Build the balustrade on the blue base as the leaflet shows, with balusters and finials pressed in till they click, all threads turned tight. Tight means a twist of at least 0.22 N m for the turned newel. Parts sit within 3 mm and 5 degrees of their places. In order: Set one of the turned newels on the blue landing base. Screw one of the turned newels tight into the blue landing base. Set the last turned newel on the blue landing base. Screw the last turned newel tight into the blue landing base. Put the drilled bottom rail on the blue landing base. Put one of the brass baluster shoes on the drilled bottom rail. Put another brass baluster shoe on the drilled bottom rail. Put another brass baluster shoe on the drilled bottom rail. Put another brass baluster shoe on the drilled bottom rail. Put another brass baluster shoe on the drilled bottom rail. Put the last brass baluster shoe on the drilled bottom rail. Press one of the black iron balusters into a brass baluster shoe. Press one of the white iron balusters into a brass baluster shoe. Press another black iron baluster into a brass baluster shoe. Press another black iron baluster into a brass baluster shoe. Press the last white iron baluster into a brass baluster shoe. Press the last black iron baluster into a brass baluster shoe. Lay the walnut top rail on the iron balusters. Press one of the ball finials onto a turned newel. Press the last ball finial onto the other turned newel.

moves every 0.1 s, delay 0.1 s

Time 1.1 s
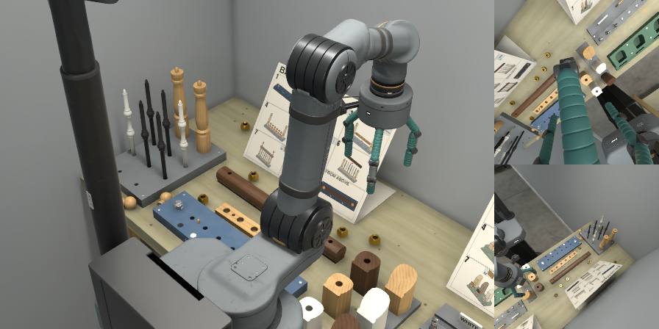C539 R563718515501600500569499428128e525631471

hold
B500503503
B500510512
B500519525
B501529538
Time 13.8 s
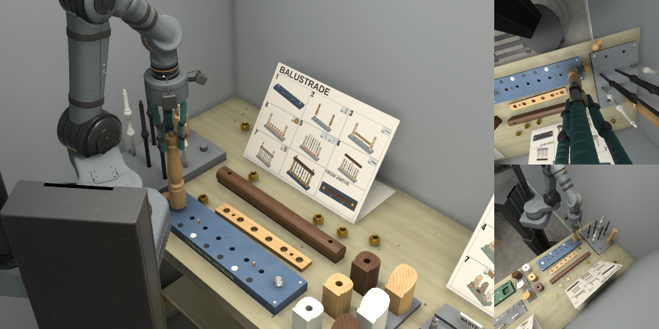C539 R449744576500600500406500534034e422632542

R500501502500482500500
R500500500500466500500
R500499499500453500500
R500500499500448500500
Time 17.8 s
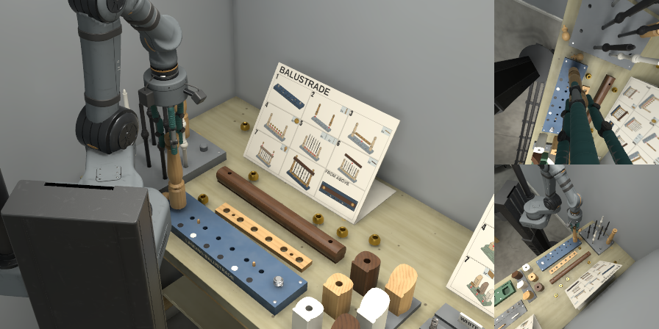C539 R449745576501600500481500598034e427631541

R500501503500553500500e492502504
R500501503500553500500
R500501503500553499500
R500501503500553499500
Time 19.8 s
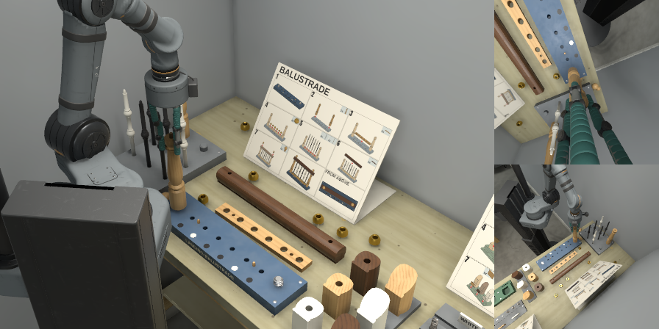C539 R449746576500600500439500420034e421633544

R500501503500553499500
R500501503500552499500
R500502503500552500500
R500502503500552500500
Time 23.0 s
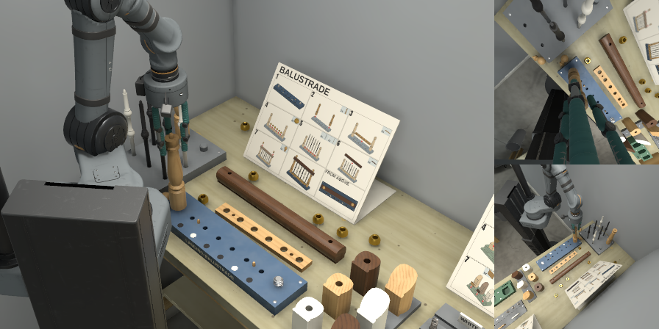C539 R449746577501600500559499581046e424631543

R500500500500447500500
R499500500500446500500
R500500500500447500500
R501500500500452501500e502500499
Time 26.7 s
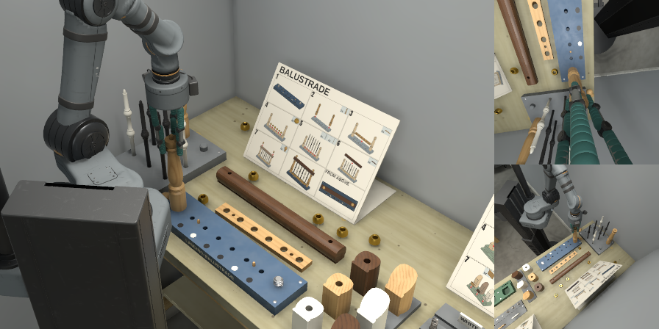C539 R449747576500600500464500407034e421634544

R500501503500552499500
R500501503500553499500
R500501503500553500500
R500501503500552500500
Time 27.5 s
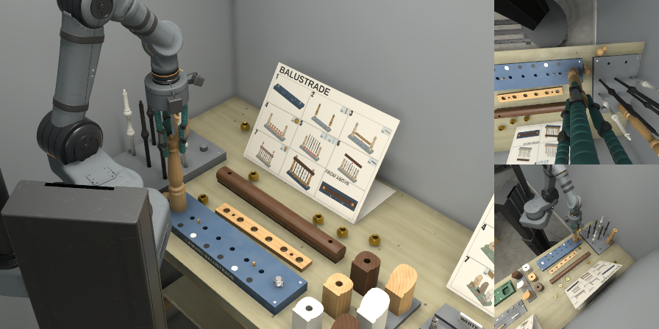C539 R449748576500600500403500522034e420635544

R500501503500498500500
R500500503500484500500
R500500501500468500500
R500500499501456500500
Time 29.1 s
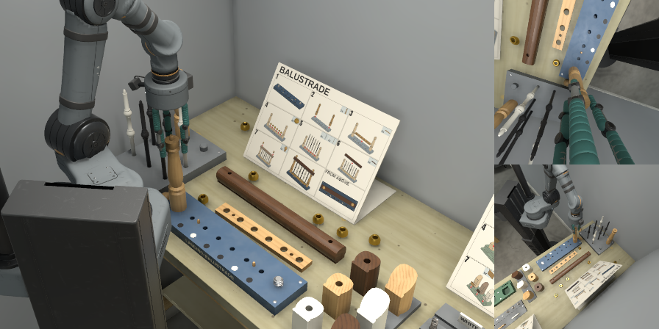C539 R449748577500600500539500408046e422634545

R500500500500451500500
R500500500500455501482
R500500500500471501500
R500500500500487500500
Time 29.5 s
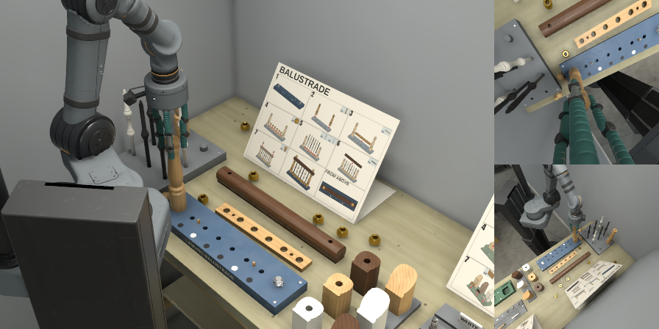C539 R449748577500600500590500456046e422633545

hold
hold
hold
hold
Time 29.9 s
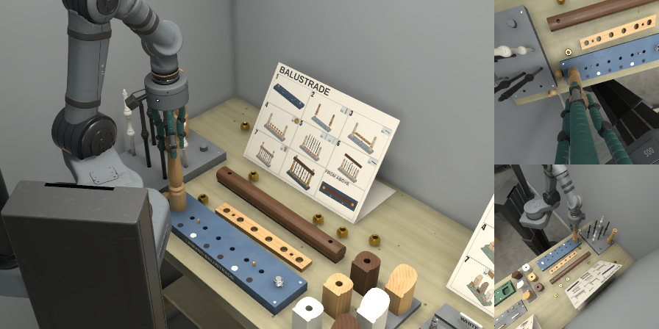C539 R449748576500600499594499467034e423633545

hold
R500500503501520500500
R500500503500539500500
R500500503500546500500
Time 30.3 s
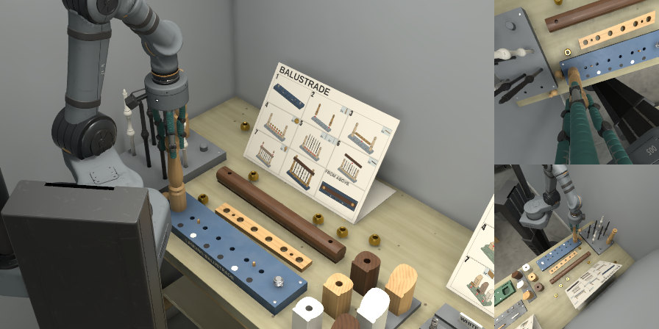C539 R449748576500600499590500457034e423633545

R500500503500547500500
R500500503500547500500
R500500503500545499500
R500500503500546499500
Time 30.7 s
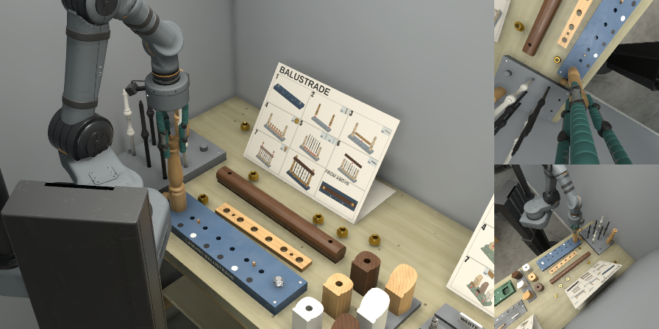C539 R449748576500600500543500410034e422634545

R500500503500544499500
R500500503500536500500
R500500503500526500500
R500500503501515500500
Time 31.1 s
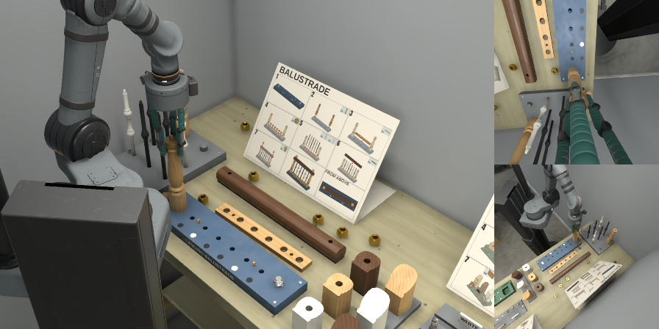C539 R449748576500600500485500401034e422634545

hold
hold
R500500501500500500500
hold
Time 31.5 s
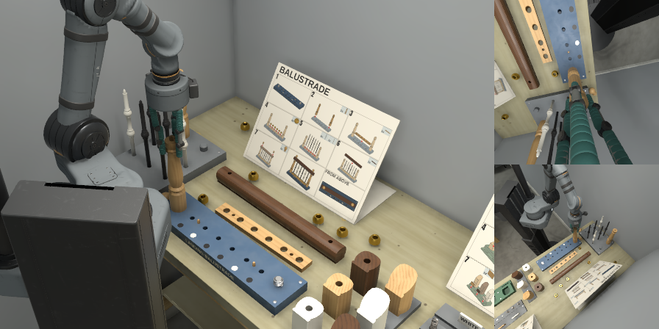C539 R449748576500600500474500404034e422634545

hold
hold
R500500500
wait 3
R500500500500500500516
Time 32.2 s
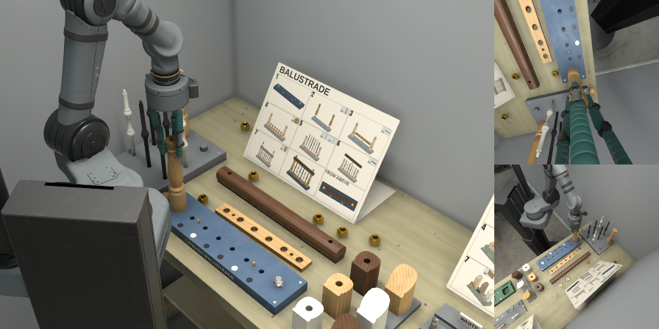C539 R449748576500600500474500404034e422634545

R500500501500501500500
R500499502500502500500
R500499502
R500500501
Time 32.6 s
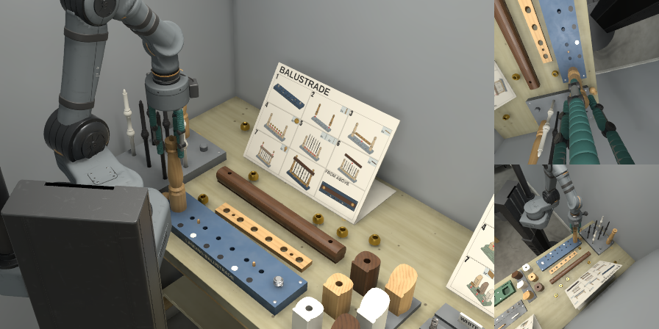C539 R449748577500600500472500404050e422634545

hold
hold
R500498500
R500487500
R500475502501500499508
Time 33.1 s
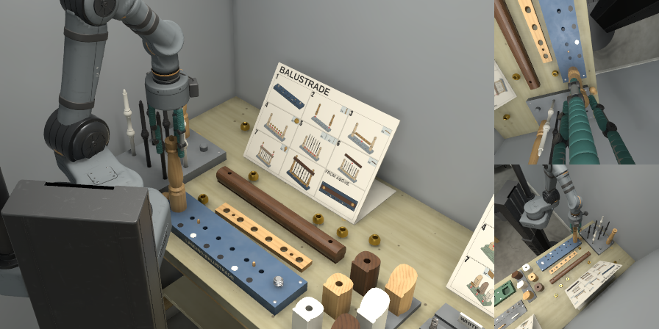C539 R449747577500600500472500404050e422634545

R500467513501495499500
R500465526500489500500
R501473540500483500500
R501482549501479500500
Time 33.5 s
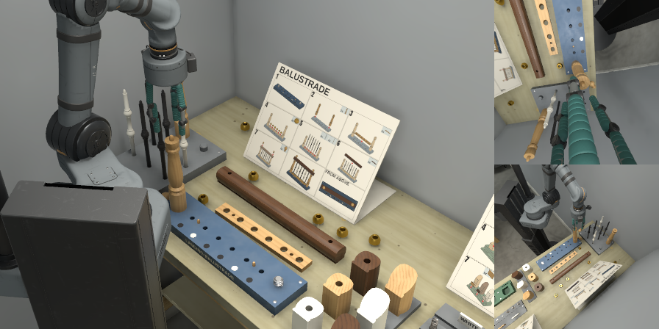C539 R450733584501600501482501402058e418632541

R500487552502477500500
R499489553502477500500
R498491554503477500500
R497493554503477500500
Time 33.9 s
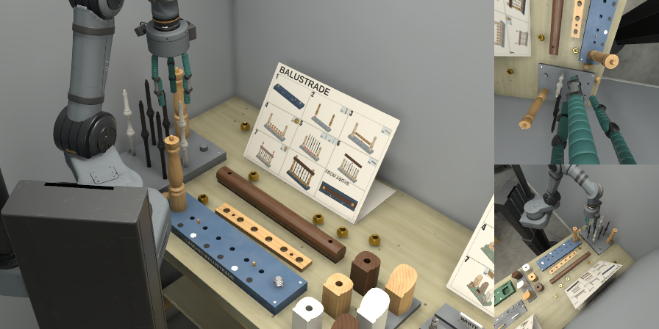C539 R450727607501600502516502401058e423635553

R497496554503477499500
R497499554503477499500
R496501554503477499500
R497504554503478499500
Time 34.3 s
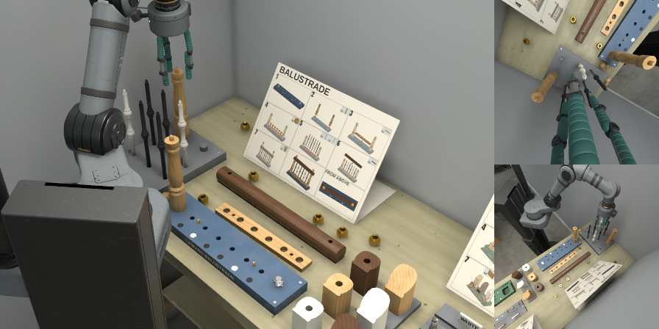C539 R449725630501600505549504413058e429642569

R497507553503478499500
R498508551503479499500
R498509542502482499500
R499511531502487499500
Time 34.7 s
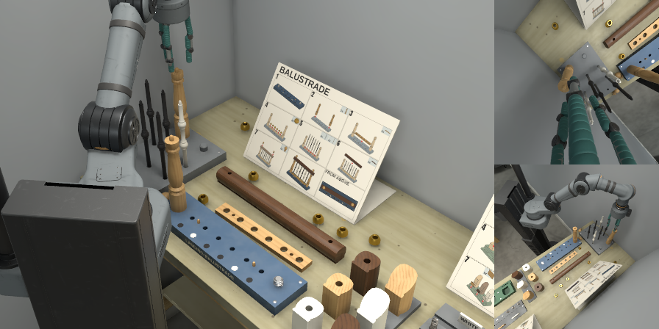C539 R447728652501600507573504432058e434655587

R499512518502492500500
R500511508
R500507503
R500503502501500500500
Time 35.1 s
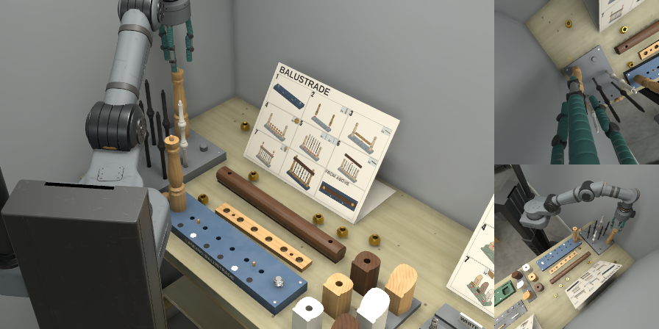C539 R447732658501600508580504440058e437665595

hold
hold
hold
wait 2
R500509500
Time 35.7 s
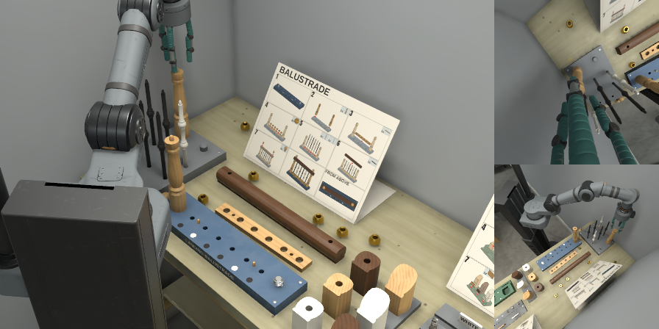C539 R447733659501600509580505440058e436665595

R500518500
R499523500
R499523500500499500470
R500518500
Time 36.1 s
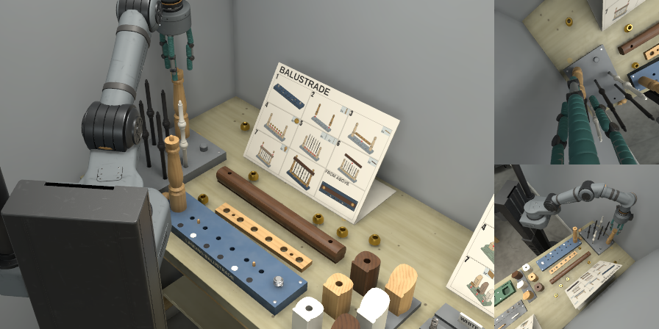C539 R447741659501600509580505440058e436665595

R500512500
R500506500
R500502500
hold
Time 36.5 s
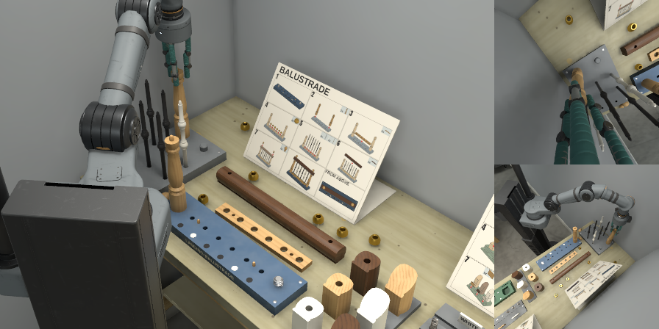C539 R447745659501600509580505441036e435666595

hold
hold
hold
R500489501500500500504
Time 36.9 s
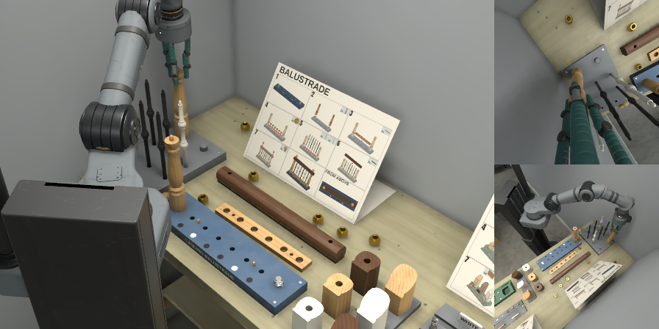C539 R447745659501600509580505441035e435666595

R501477499
R504469493500498499500
R509467483500496499500
R516476468500493500500
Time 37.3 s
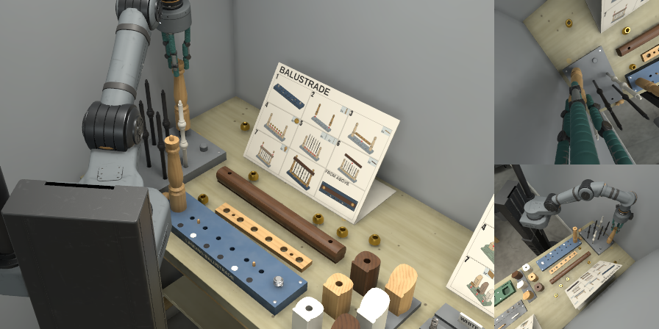C539 R448735657501600509582504442034e436663594

R523488457499491500500e503466466
R525493451499490500500
R524493451498490499500
R524493452498489499500
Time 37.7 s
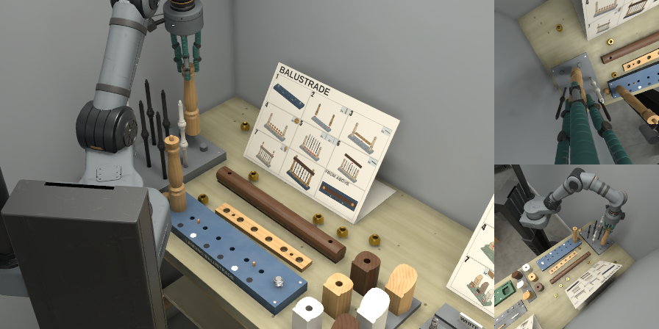C539 R457730638500600509589504454034e437649579

R525493452497489499500
R526494451498490499500
R526495450498490499500
R524496450498489500500
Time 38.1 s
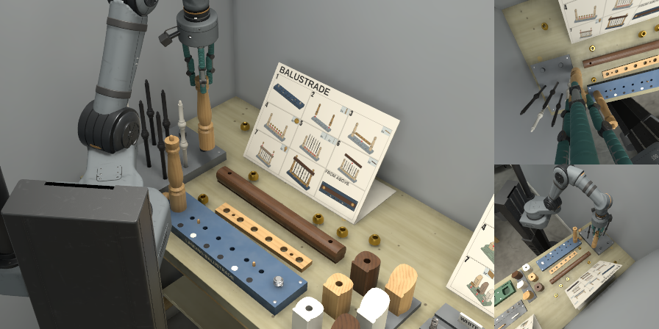C539 R468727617501600508595502468034e439639564

R524498450498489500500
R523499450498489500500
R523499451498489499500
R523500451498489499500
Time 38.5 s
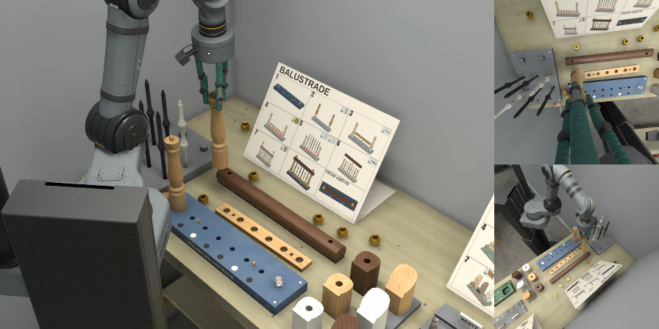C539 R478727595500600507599501485034e441633550

R523500450498489500500
R523500450498490500500
R524501450498490499500
R524501449498489499500
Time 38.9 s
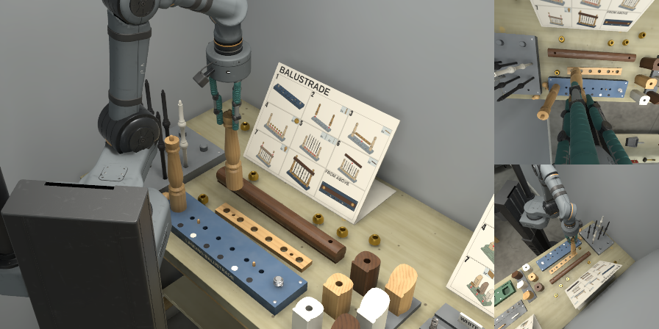C539 R488727570501600505600499503034e442631538

R523502449498489500500
R523503449498489500500
R522504449498489500500
R522505449498490500500
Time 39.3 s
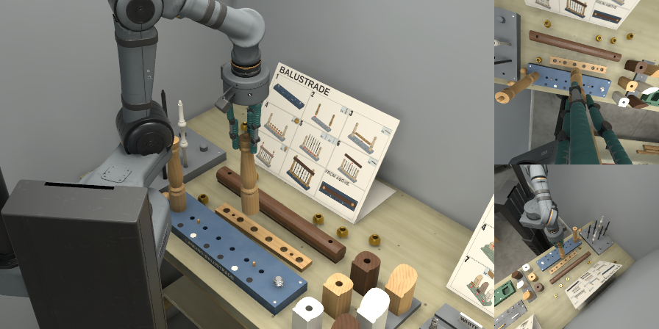C539 R497728551500600504598499518034e445630533

R521505449498490500500
R522505450499489499500e518501491
R521505450499489499500
R520505451498490499500
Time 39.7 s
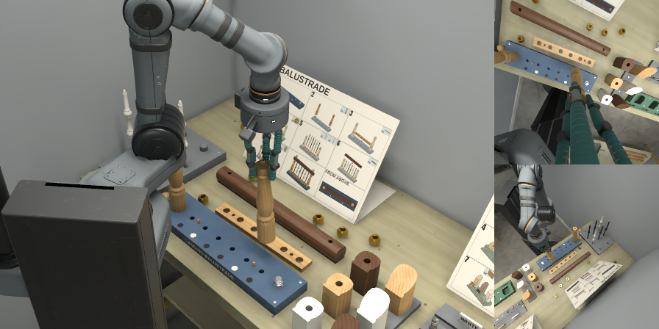C539 R506731529500600503594499533034e452630528

R519505456498491499500
R515506465499492500500
R510507475499495500500
R506508486499497499500
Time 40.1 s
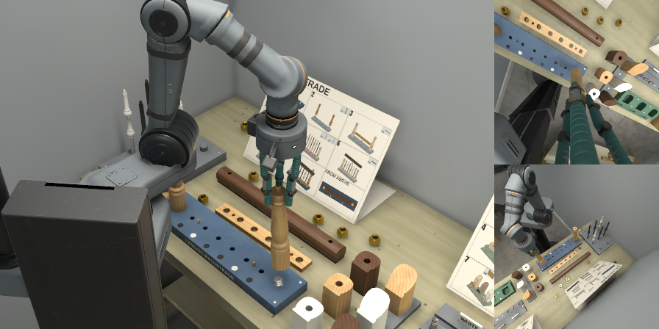C539 R513734511500600502589500545034e462631522

R502509495
R500506500
hold
hold
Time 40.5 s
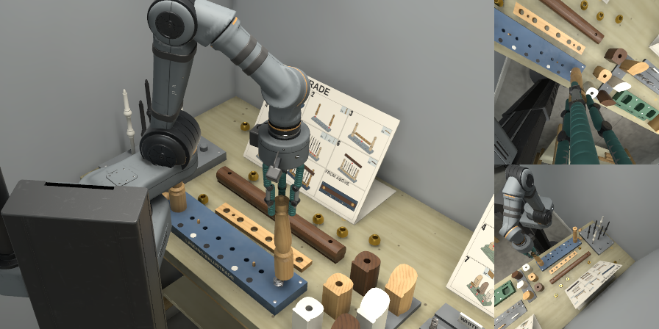C539 R514737509500600501589499546034e466631520

hold
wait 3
R499504498500500502500
R498508497501500504500
R499508497501500504500
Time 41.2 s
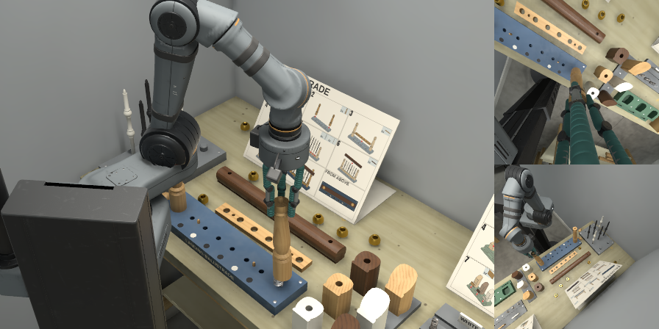C539 R513739508497600501589502546034e469631519

R500507498
R499505499499500499500
R499504500499500498500
R500502500498500497500
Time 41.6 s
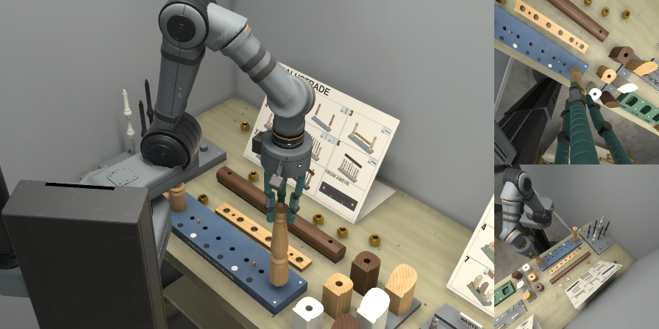C539 R513741508497600501589502546034e471632518

R500502500498500497500
R500502500498500498500
R501502500499500499504
hold
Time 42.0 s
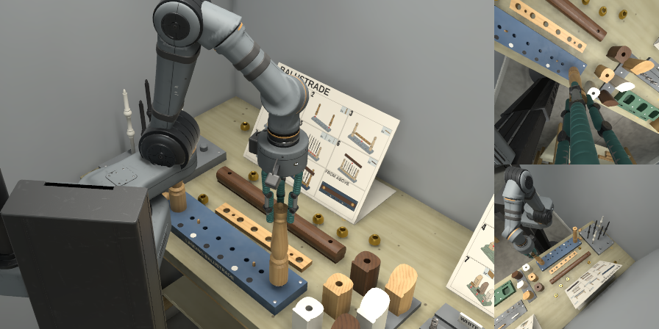C539 R513741508500600499589501546034e468631519

hold
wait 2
R500502500499519499500
R500502500499539499500
R501502500499549500500
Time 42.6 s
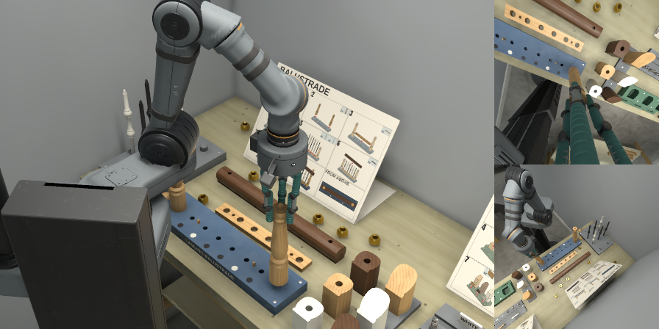C539 R513741508500600499596500529034e468632520

R501502500499552500500
R500502500499552500500
R500502500499553500500
R500502500499553500500
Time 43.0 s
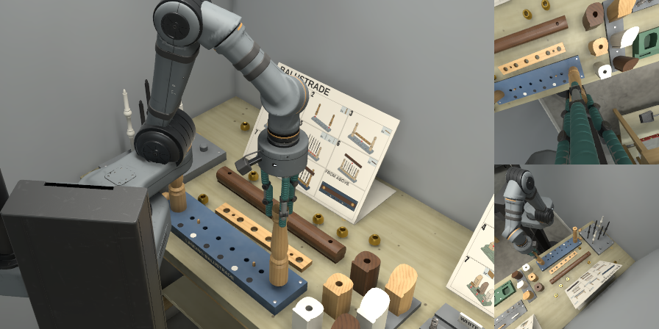C539 R513741508500600499589500455034e468632521

R500502500499553500500
R501502500499552500500
R501502500499553500500
R500502500499553500500
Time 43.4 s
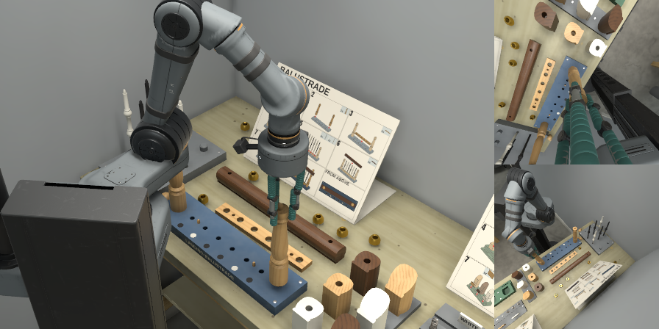C539 R513741508500600499531500405034e469633521

R500502500499552500500
R501502500500553500500
R501502500500553500500
R501502500499552500500
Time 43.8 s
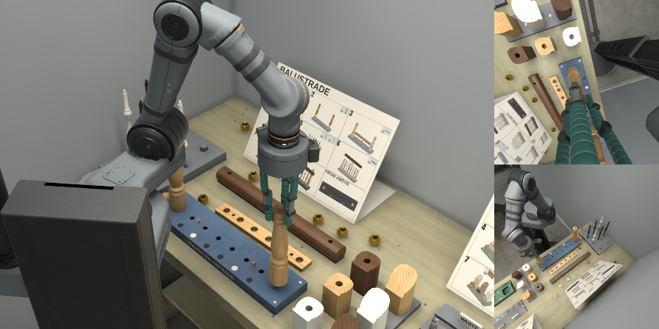C539 R513742508500600500454500411034e468633522

R501502500500553500500
R501502500500552500500
R501502500500553500500
R501502500500553500500
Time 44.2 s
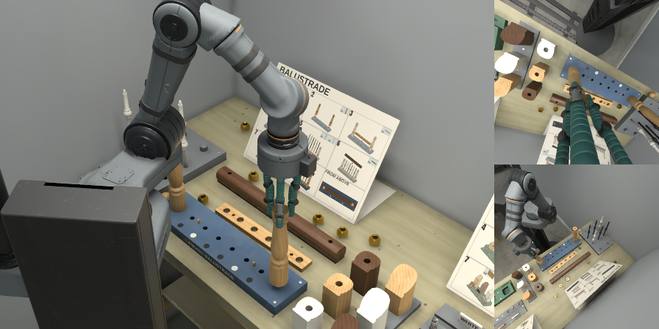C539 R513742508500600500405500469034e468634522

R501502500500553500500
R501502500499552500500
R501502500499552501500
R501502500500552501500
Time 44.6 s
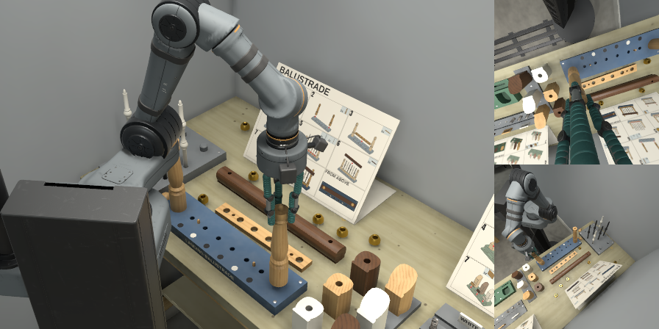C539 R513742508501600500416501555034e468634523

R501502500500552500500
R501502500499553500500
R501502500499552500500
R501502500499553500500
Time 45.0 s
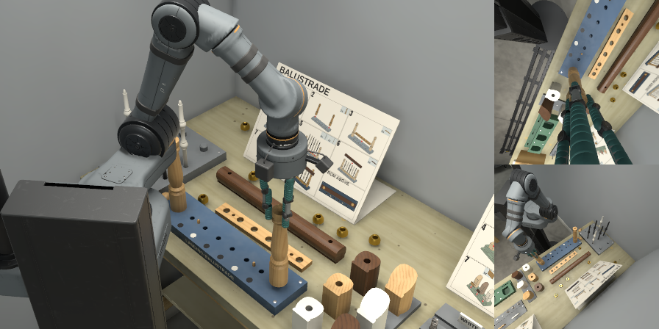C539 R513742508501600500469501595034e467635523

R501502500499549500500
R501502500500533500500
R501503500500515500512
R501502500500497500500
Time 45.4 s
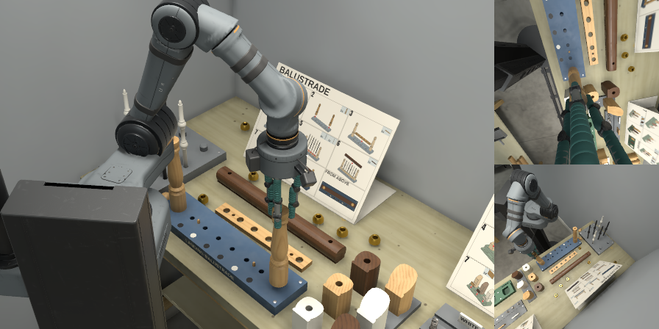C539 R513742508501600499528501596035e467635523

R501502500500483500500
R500500500500466500500
R499500500500453500500
R500500500500448500500
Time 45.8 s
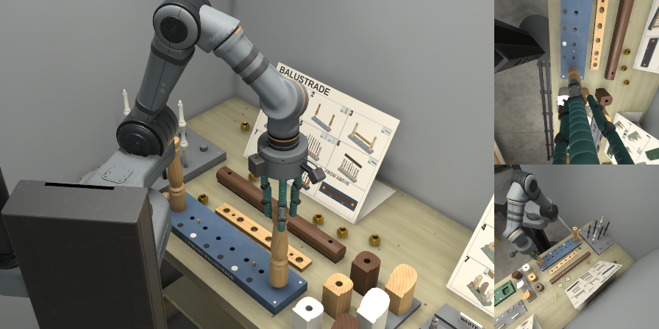C539 R513743508501600499491501600046e468635523

R500500500500447500500
R500500500501446500500
R500500500501446500500
R500500500500446500500
